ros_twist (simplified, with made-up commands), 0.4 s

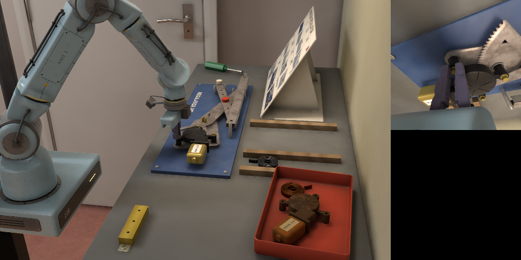R 428 254 52, 0 0 -100, 12 99 0, 8. Base. Camera 769 -1006 727, -19 87 -46, 98 20 -4

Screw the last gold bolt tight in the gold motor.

twist: {linear: {x: 0.003, y: 0.000, z: 0.000}, angular: {x: -0.01, y: 0.00, z: -0.45}}
gripper: {position: 0.000}
cmd_vel: {linear: {x: 0.000, y: 0.000}, angular: {z: 0.000}}
